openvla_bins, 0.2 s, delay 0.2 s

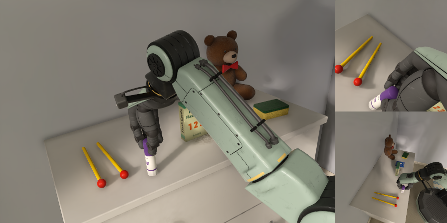R -45 78 651, 9 90 43, -47 -34 81, 17, tips 19 37 148, 28 74 150, 5 73 149, -16 68 146. Camera 431, -9 -90 -43

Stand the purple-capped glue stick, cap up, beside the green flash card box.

127 122 126 128 128 128 5 128 128 128 128 128 128 128 127 127 128 128 128
